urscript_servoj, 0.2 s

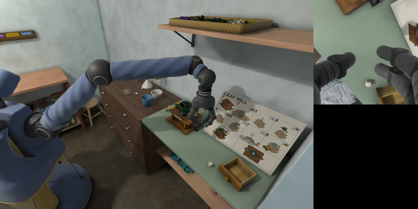R joints 1 135 -66 52 -68 71 117, 139 -1141 160, 2 -5 -100, 21 -98 5, 30, tips 0 -27 177, 15 26 179, -15 25 178. Torso joints 272. Base. Camera -510 -1015 699, 82 14 -56, 16 -99 -2
servoj([0.0234, 2.3552, -1.1561, 0.8989, -1.1927, 1.2417, 2.0363])
rq_move(204)
set_thumb([0.000, -0.027, 0.177])
set_index([0.015, 0.026, 0.179])
set_middle([-0.015, 0.025, 0.178])
set_torso([0.272])
set_base([0.000, 0.000, 0.0000])

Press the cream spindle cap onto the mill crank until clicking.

servoj([0.0910, 2.3361, -1.2456, 0.9216, -1.0885, 1.2212, 1.8697])
rq_move(205)
